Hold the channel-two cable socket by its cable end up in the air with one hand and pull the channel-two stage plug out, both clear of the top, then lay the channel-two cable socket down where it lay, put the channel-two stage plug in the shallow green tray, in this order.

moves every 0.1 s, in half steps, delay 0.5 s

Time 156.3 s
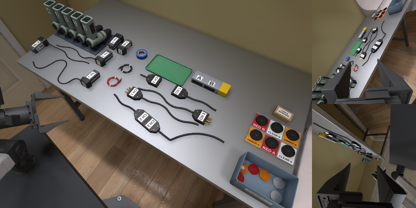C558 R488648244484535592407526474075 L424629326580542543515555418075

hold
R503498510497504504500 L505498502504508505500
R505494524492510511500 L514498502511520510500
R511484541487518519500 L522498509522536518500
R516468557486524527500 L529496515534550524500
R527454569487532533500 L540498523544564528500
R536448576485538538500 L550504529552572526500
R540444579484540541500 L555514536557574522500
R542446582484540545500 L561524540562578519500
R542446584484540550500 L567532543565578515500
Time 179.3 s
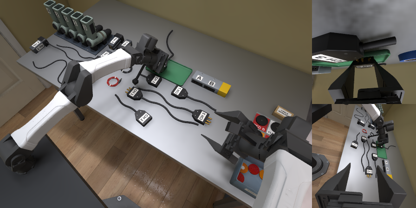C558 R536627309454560566551458575075 L505678420558557558426507567054

L502458504503500496500
L500414500505502493500
L486394489
L479386479
L474382473
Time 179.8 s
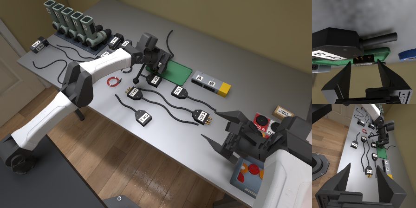C558 R536627309454560566551458575075 L505680420557559557426507567075

L469384468
L462396463
L458412458
L460434457
L468450466
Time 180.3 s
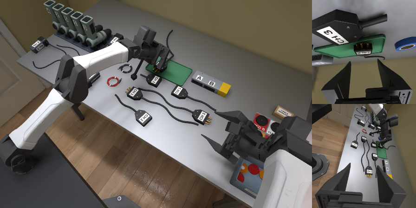C558 R536627309454560566551458575075 L501669416557560556426507567075

L480470481
hold
hold
hold
hold
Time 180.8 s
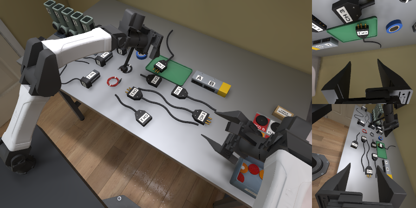C558 R536627309454560566551458575075 L492651406558557558426507567075

hold
hold
hold
hold
hold
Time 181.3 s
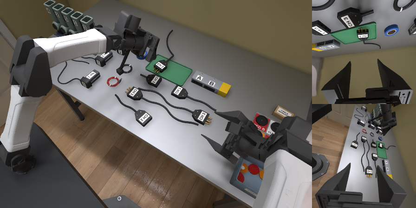C558 R536627309454560566551458575075 L491650405558557558426507567075

hold
hold
hold
hold
hold
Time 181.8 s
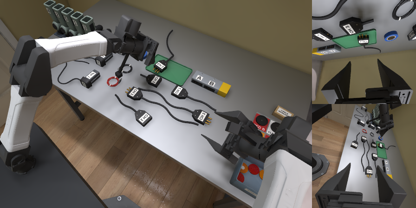C558 R536627309454560566551458575075 L490651404558558558426507567075

hold
hold
hold
hold
hold
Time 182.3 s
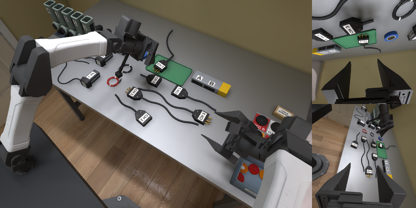C558 R536627309454560566551458575075 L490651404558558558426507567075

hold
hold
hold
hold
hold
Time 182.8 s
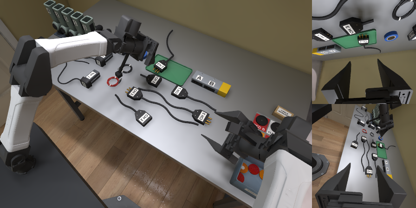C558 R536627309454560566551458575075 L490651404558558558426507567075

done
